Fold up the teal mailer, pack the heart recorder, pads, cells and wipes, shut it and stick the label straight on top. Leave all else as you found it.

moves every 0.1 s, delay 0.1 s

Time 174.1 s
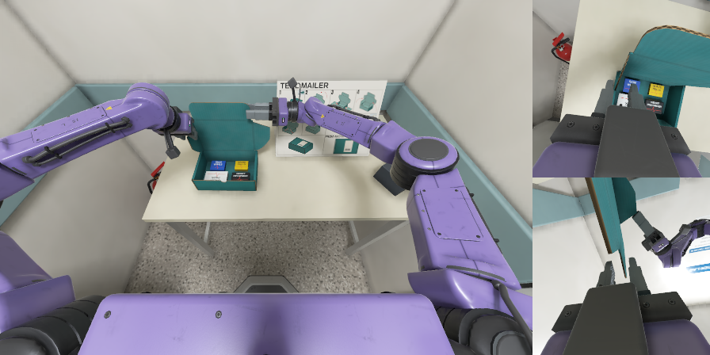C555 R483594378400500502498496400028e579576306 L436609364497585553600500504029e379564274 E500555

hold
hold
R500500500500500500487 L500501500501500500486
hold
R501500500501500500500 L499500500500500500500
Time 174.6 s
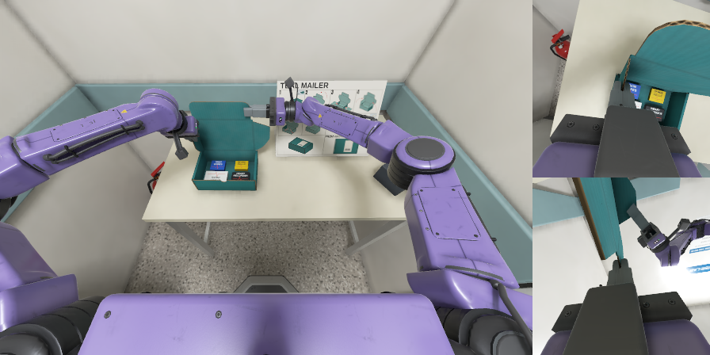C555 R482594378400500502498496400002e578576306 L436614367496585553600500507003e381564277 E500555

R501501498508500500500
R501501495517500500500
R501502492527500500500
R501503490534500499500
R501504490538500499500
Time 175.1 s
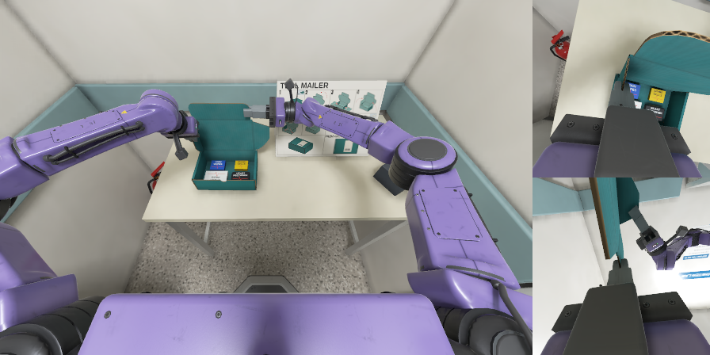C555 R482594377400500502498511401002e579576306 L436614367496585553600500507002e381565277 E500555

R501505490540500499500
R501507490540500499500
R501508491541500499500
R501509491541500499500
R501510492540500499500
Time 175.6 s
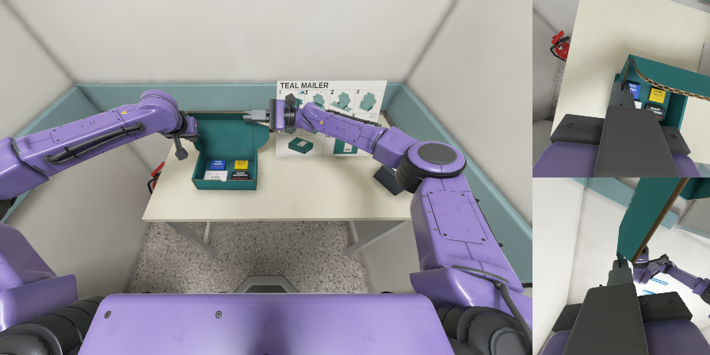C555 R482596373400500502498561420002e584578305 L436614367496585553600500507002e381565277 E500555

R502510494540500499500
R502511495540500499500
R502512496540500499500
R502512497540500499500
R502512499540501499500e502516498
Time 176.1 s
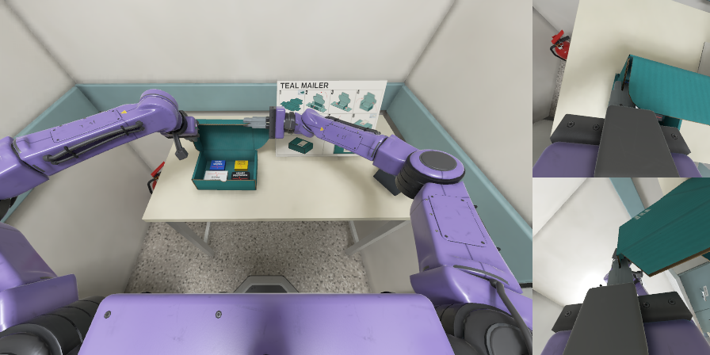C555 R482599370400499502499594465002e587583303 L436614367496585553600500507002e381565277 E500555

R501512500541501499500e501518497
R501515501542501499500
R501517503542501498500
R501519504538501498500
R500520505532501497500
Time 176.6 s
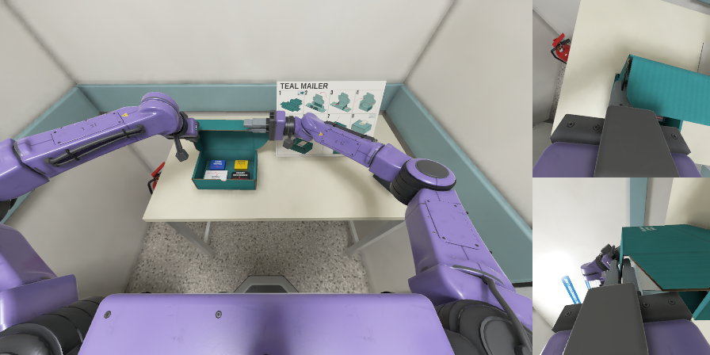C555 R482602370400498502498598519011e587589303 L436614368496583555600501506002e380565277 E500555

R500519505522501497500
hold
R499517503
hold
hold
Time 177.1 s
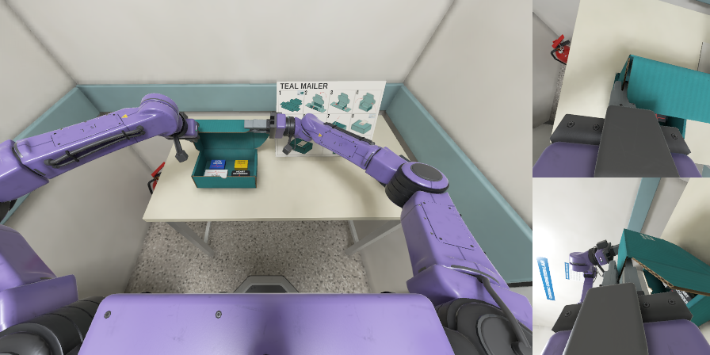C555 R482603371400497501498590544016e585591304 L436614368496583556600501505002e380565277 E500555

R499516502
R499516502501501497500
R499513501493501497500
R498511501484501497500
R498507499473501498500
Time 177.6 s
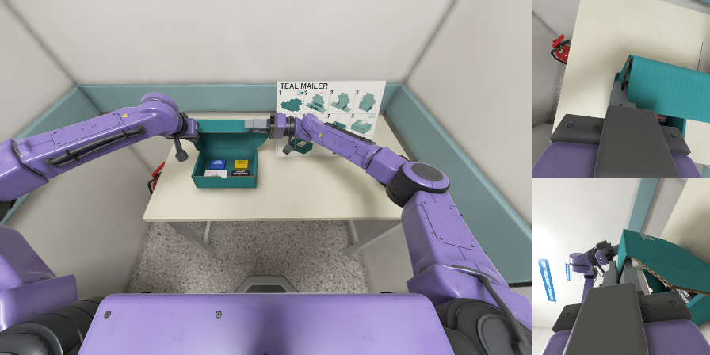C555 R482603371400498502498591540014e586591303 L436614368496583555600501505002e380565277 E500555

R498503499465500498494
R499499499460500499500
R500495499459499499514
R506493500460499500500
R517490501464499500513
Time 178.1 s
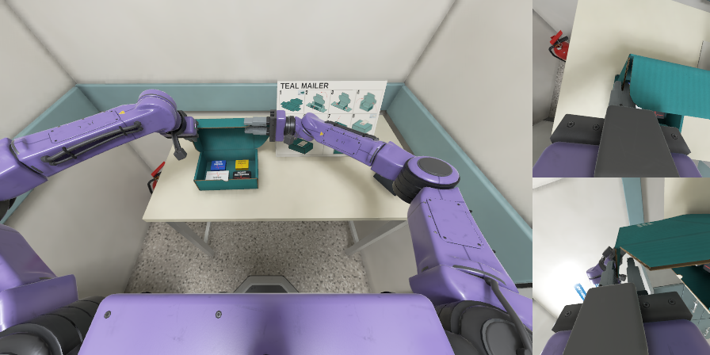C555 R482602370400499502499599490022e587587303 L436614367497585553600500506002e381565276 E500555

R536492501475499499500
R548493500488496497500
R544496500506491493500
R530497500521486490500
R517498500531482487500
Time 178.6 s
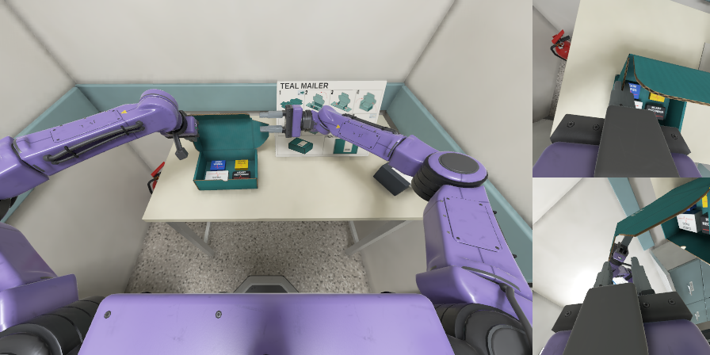C555 R496599370400504497505595468035e593581301 L436614367496585553600500507002e381565277 E500555

R510498501536481486500
R509498502537480486500
R509498502537480486500e474489509
R510499502536480486500e476486506
R510499503536481486500e480485505
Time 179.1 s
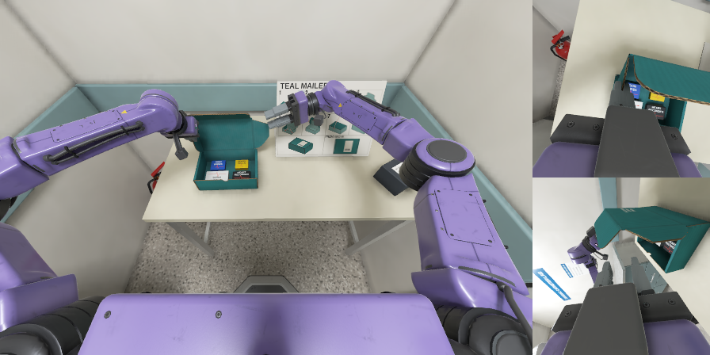C555 R501598370407530478525594521035e585575304 L436614367496585553600500507002e381565277 E500555

R510499504536481486500
R510498505537481486500
R511499506537481486500
R511498507536481486503
R511498508536481486500
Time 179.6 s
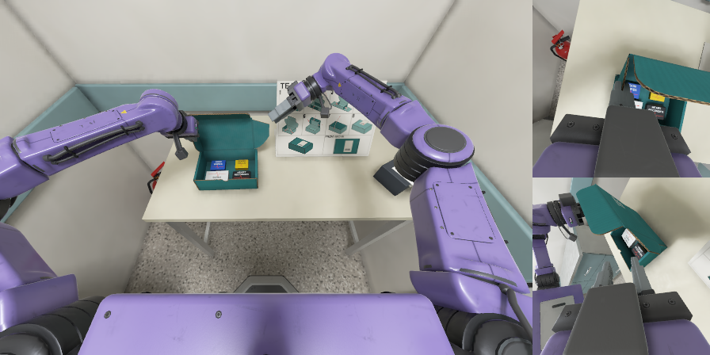C555 R506598372422559478528564572035e578568306 L436614367496585553600500507002e381564277 E500555

R510498508536481486500
R508501508536480486500
R505505508534482487500
R495515507526486490500
R487524504516492494500e501505501
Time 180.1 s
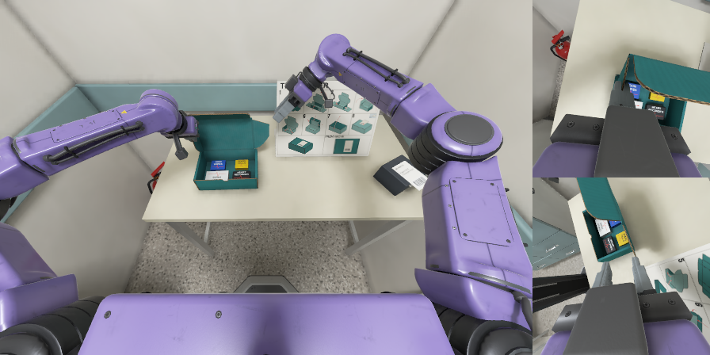C555 R509598376440580495512515598038e580560304 L436614367496585553600500507002e381565277 E500555

R486523502
hold
hold
hold
hold
hold
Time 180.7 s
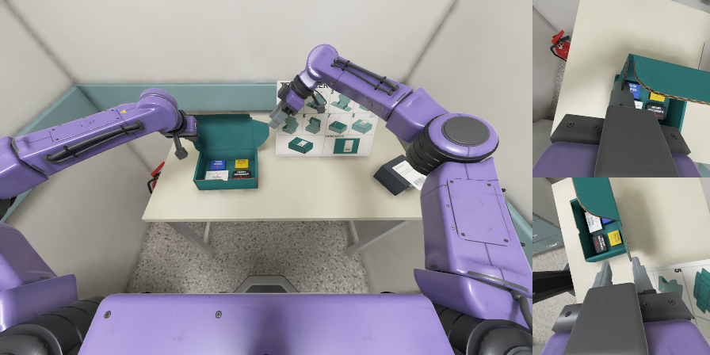C555 R505604376443582500508505600038e579561304 L436613367496585553600500507002e381564277 E500555

hold
hold
R500501500
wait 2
R498504505500495500500
R494508509500491500495
R489513513500487500500
R486517513500487501495
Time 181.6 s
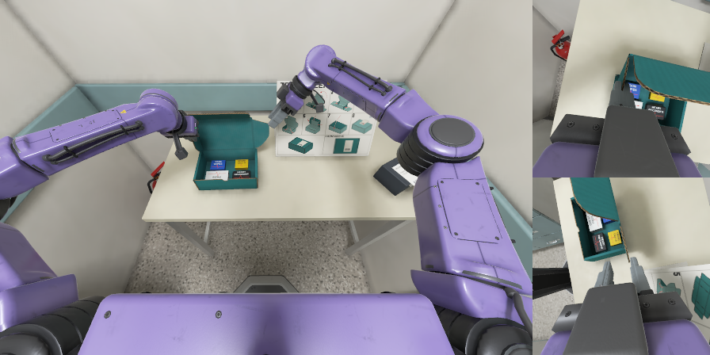C555 R504606378443582497502506600033e576563305 L436613367496585553600500507002e381564277 E500555

R483522508500490501500
R482524502
R487519499
hold
hold
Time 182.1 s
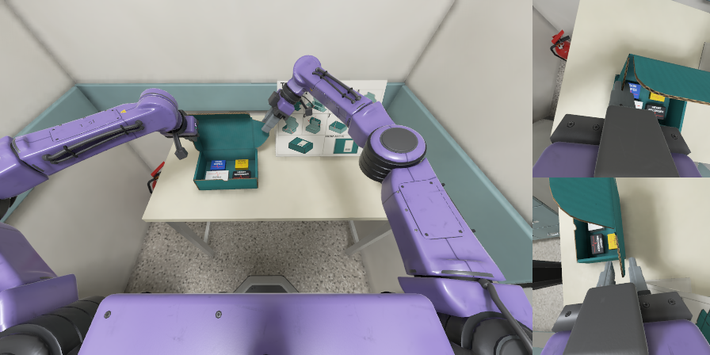C555 R498614380443581490491506599028e561570308 L436613367496585553600500507002e381564277 E500555

R500501501500500500485
R500500501
hold
hold
hold
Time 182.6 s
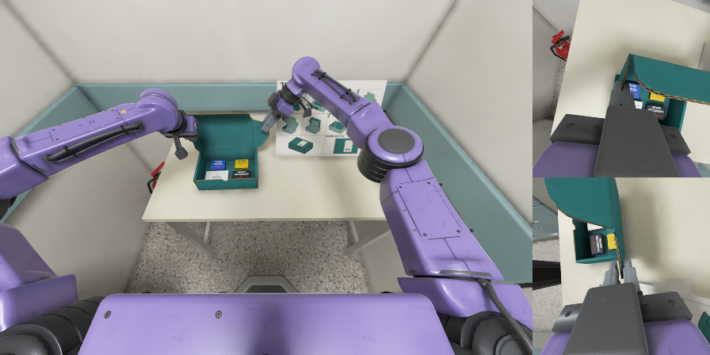C555 R498614380443581490491506599013e560571308 L436613367496585553600500507002e381564277 E500555

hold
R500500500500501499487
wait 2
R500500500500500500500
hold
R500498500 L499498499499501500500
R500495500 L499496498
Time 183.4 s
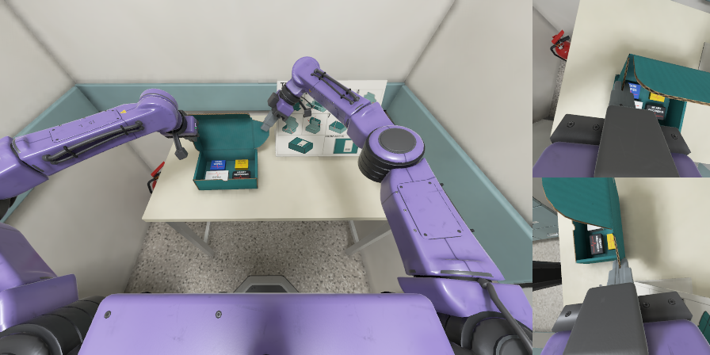C555 R498614380443582490492506599002e560570308 L436613367496585553600500507002e381564277 E500555

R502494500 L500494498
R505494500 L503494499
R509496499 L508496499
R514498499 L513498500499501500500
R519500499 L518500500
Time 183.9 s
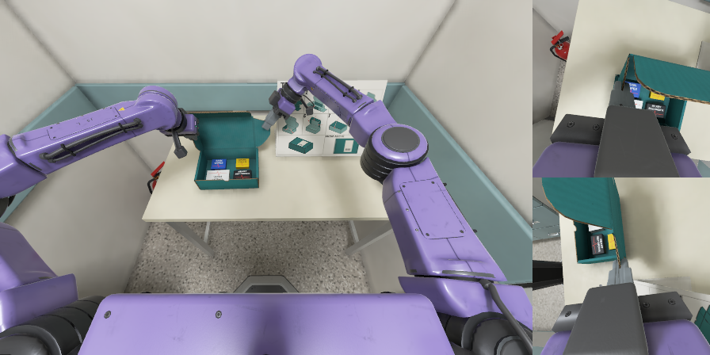C555 R500613380443582490492506599002e561569307 L438612367497585553600500506002e381564277 E500555

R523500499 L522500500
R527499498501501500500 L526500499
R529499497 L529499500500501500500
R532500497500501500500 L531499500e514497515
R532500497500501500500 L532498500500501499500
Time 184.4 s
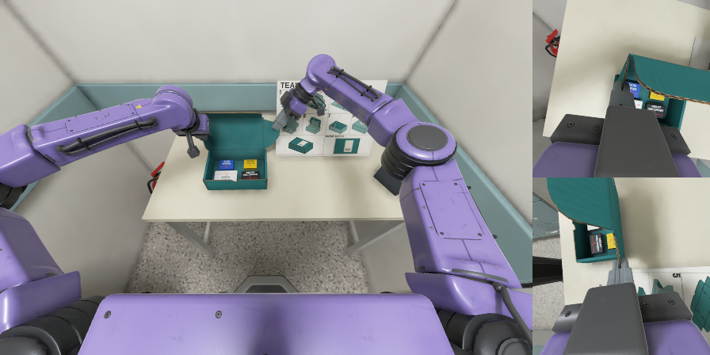C555 R510612379443582491493506600002e571568307 L447612367497585552600501505002e386561282 E500555

R532500498500501500500 L532499499500501499500
R531500498 L531499499
R530500498500501500500e522502494 L529499499500501499500
R527500498e520502493 L527499500
R524500498e517502494 L523499500500501499500
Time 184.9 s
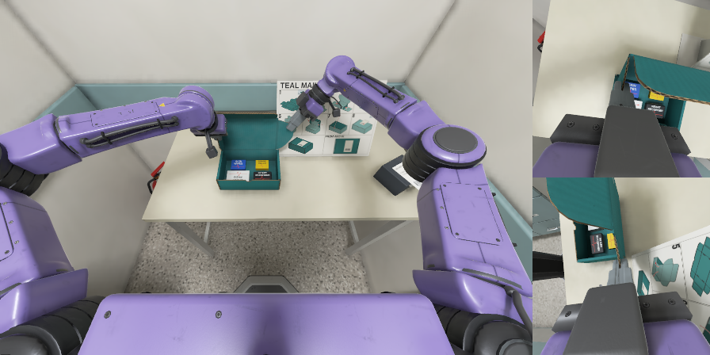C555 R522613379442581492494506600002e582567304 L460612367498585552600501503002e393559288 E500555

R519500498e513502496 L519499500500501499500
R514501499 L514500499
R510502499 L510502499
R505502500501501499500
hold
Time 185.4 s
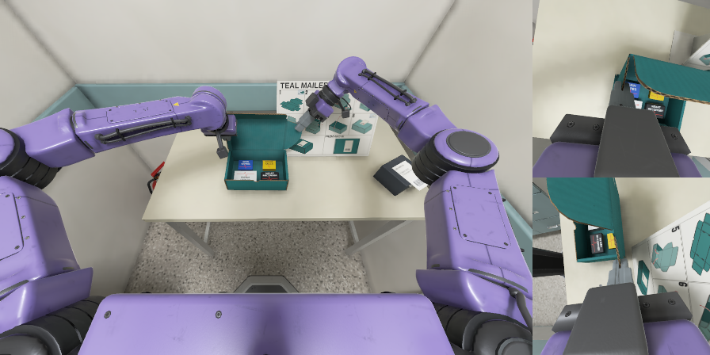C555 R529613378442581492495506600002e587568303 L466612367498585552600501502002e397558292 E500555

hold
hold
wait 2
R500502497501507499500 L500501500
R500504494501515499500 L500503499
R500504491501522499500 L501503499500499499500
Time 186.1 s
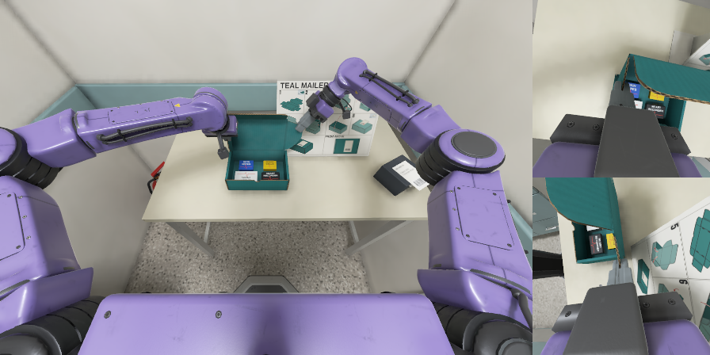C555 R529613378443582495499506600002e588568302 L467613367499585553600500502002e398558292 E500555

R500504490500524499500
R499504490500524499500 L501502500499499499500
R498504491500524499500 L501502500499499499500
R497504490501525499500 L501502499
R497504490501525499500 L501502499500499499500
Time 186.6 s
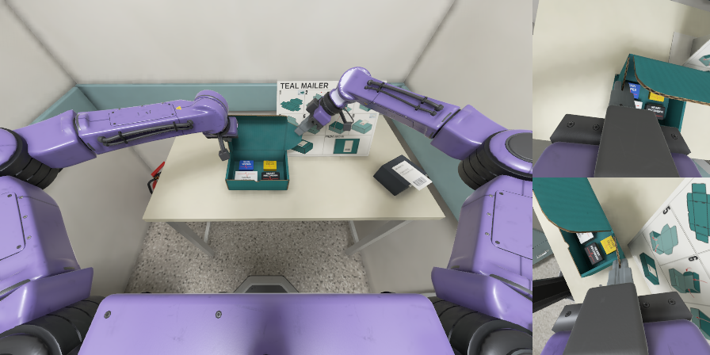C555 R529613374446583515532504595002e601562295 L467613367498584554600500504002e398559292 E500555

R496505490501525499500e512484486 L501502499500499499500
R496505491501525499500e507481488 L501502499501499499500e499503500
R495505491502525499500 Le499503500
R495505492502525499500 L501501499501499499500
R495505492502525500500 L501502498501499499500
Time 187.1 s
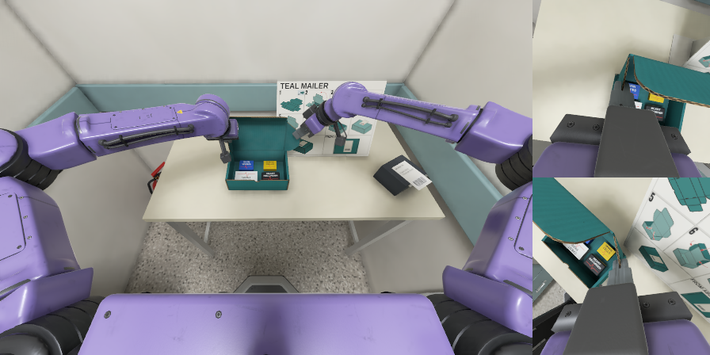C555 R527613370456582536564501577002e606554289 L467614366497583556600500505002e397559292 E500555

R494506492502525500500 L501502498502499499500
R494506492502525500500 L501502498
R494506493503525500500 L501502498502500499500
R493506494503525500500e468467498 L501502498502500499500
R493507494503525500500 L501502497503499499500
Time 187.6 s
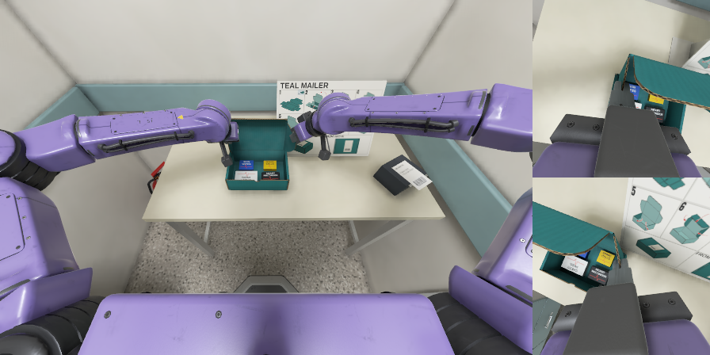C555 R524613367471580552586499550002e599540286 L467614365496580560600499507002e397559292 E500555

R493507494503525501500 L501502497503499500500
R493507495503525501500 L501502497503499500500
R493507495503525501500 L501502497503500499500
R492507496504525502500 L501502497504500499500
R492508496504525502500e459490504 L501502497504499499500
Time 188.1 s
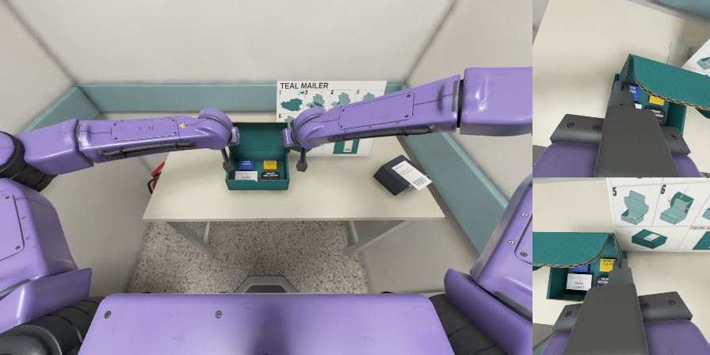C555 R521614364490576564599499517002e584529285 L467615364496577564600499508002e396559291 E500555

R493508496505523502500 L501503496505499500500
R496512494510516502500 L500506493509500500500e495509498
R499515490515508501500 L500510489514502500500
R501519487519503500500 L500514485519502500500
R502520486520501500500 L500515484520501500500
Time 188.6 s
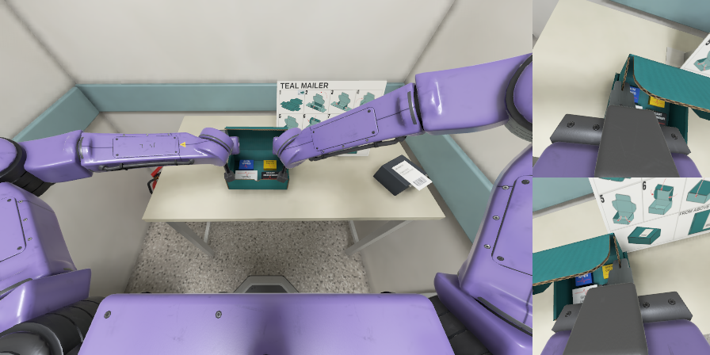C555 R518616360503565576600502494002e570525285 L467617361495566575600498508002e394562290 E500555

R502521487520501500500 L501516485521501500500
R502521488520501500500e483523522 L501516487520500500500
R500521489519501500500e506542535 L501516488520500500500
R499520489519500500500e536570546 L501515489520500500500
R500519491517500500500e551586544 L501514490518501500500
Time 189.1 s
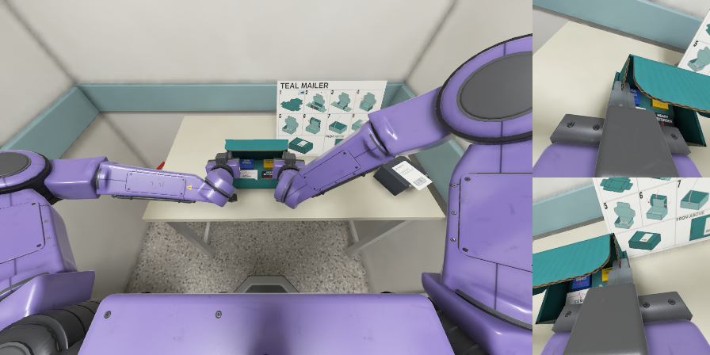C555 R518623355503538592600503495002e563531292 L467624355495541591600496507002e393570291 E500555

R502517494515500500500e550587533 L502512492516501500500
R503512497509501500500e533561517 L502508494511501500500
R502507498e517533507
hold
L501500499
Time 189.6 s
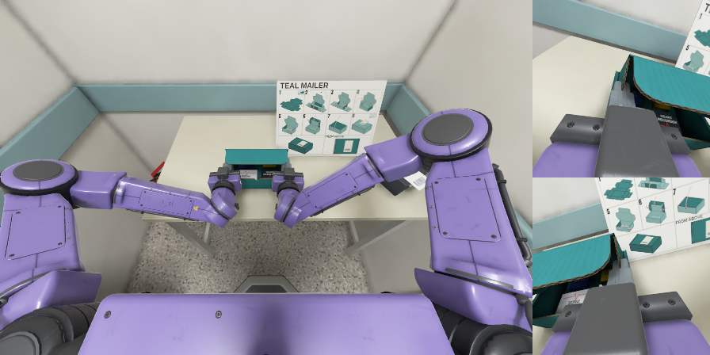C555 R518628352503522598600505496002e578559304 L467628352495524597600495506002e395578293 E500555

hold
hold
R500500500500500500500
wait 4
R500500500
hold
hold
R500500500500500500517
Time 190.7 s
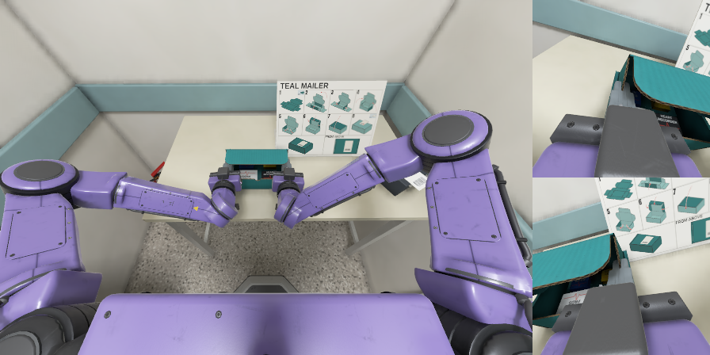C555 R518628352503522598600505496002e579560304 L467628352495524597600495506002e395578293 E500555

hold
hold
hold
R501501497498500499500
R500506487489499498500e514501497
R502509478479497496500e522495492
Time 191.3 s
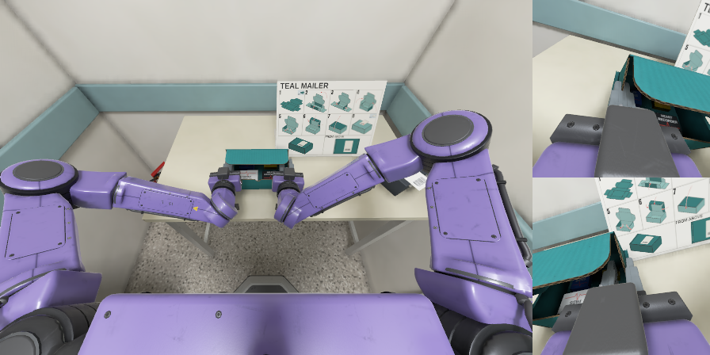C555 R518628352503522597600505496019e579560304 L467628352496524597600495505002e395578293 E500555

R509509476469498494500e531483485
R517504482463500493500e533471478
R525498490459503493500e531464473
R528493497457504493500
R526488502458499494500
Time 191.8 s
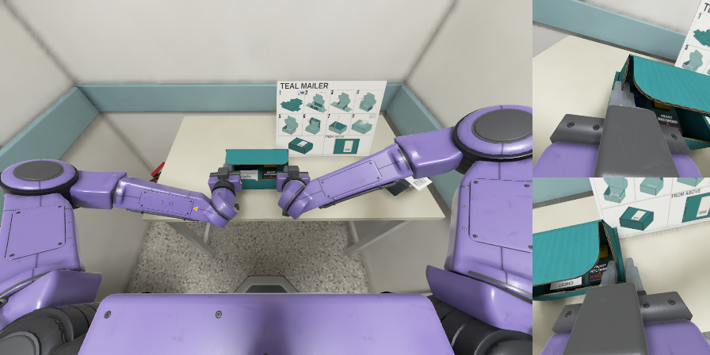C555 R522630345506559581600495497021e590552298 L468628352496524597600495505002e395577293 E500555

R521484505460491496500e529494480
R515480508463481498500
R511478511467475500503
R509476512469471501500
R506474513470470502500e500513506
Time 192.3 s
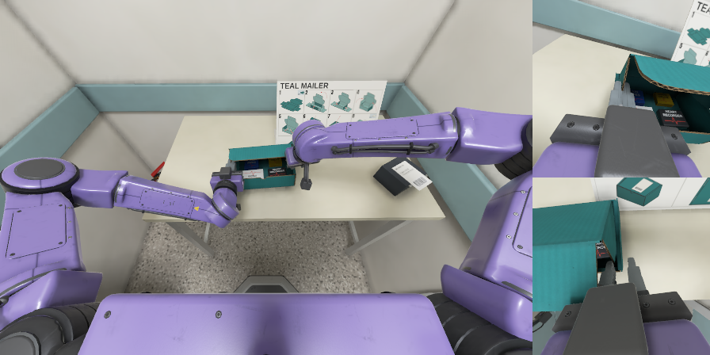C555 R527624346499592539598493519032e600549290 L470627352498524597600495503003e395577293 E500555

R506471513471469503500e489512513
R506470512472468503507e479511518
R506469512472467504500e469508521
R498472508472465504505e455507525
R488477507476463505500e445508527
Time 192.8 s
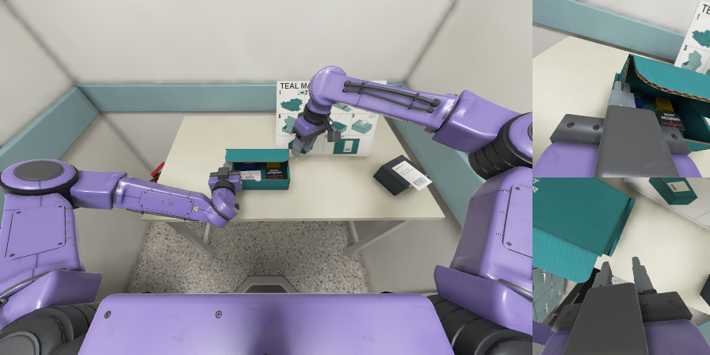C555 R529613351487599494579514559039e596554295 L467628352496523597600495505002e394578293 E500555

R477482505481461505510e438510524
R463490502487459506500e433513521 L499501500500500499500
R453496499492458507514
R447502497496460508500
R447506497498464508513
